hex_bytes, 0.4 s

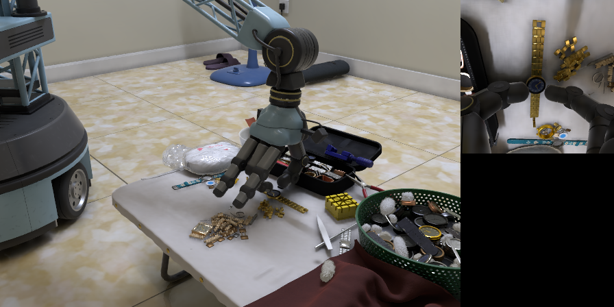R 84 453 845, -9 99 -8, -76 -12 -64, 20, tips 0 -23 158, 30 124 157, 0 20 160, -30 122 160. Camera 723, -1 41 91, 100 1 0

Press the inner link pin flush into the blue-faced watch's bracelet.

8EC82782D8B47F77FADFA80081D7F2800800800800800800800800800
